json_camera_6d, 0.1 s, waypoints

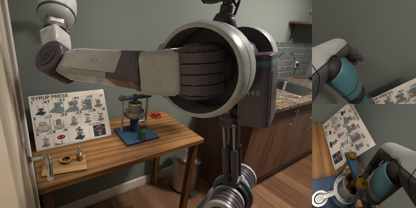R -86 -96 1276, -8 92 39, -98 -16 16, 13, tips 21 35 153, 23 81 155, 9 56 79. L -472 -375 1070, -8 93 36, 56 35 -75, 119, tips 21 14 152, 30 -130 154, 6 -130 154. Base. Camera 705, 8 -93 -37
{"right": {"position": [-0.086, -0.096, 1.276], "rotation": [-0.205, 0.364, -0.909, -0.975, -0.156, 0.158], "gripper": 0.013, "thumb": [0.021, 0.035, 0.153], "index": [0.023, 0.081, 0.155], "middle": [0.009, 0.056, 0.079]}, "left": {"position": [-0.472, -0.375, 1.070], "rotation": [0.823, -0.142, 0.550, 0.562, 0.345, -0.752], "gripper": 0.119, "thumb": [0.021, 0.014, 0.152], "index": [0.030, -0.130, 0.154], "middle": [0.006, -0.130, 0.154]}, "base": [0.000, 0.000, 0.000]}

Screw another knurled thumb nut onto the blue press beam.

{"right": {"position": [-0.052, -0.103, 1.336], "rotation": [-0.204, 0.347, -0.915, -0.975, -0.153, 0.160], "gripper": 0.000, "thumb": [0.023, 0.046, 0.150], "index": [0.025, 0.070, 0.152], "middle": [0.009, 0.056, 0.079]}, "left": {"position": [-0.473, -0.374, 1.069], "rotation": [0.823, -0.142, 0.550, 0.562, 0.345, -0.752], "gripper": 0.119, "thumb": [0.021, 0.013, 0.152], "index": [0.030, -0.130, 0.154], "middle": [0.006, -0.130, 0.154]}, "base": [0.000, 0.000, 0.001]}
